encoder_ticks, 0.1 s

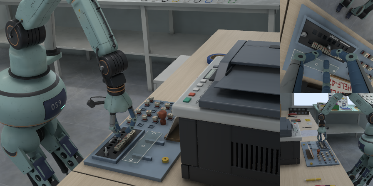R joints 17 36 105 7 33 -112, 442 -140 82, -3 4 -100, 2 100 3, 27, tips 0 -22 147, 19 11 147, -18 11 147. Torso joints 272. Base. Camera 1126 -1231 811, -44 80 -42, 89 44 -9
2246,2461,3243,2129,2426,768,27,0,-22,147,19,11,147,-18,11,147,272,0,0,2048

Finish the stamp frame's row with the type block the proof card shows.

2180,2442,3283,2118,2395,839,27,0,-22,147,18,11,147,-18,10,146,272,0,0,2048
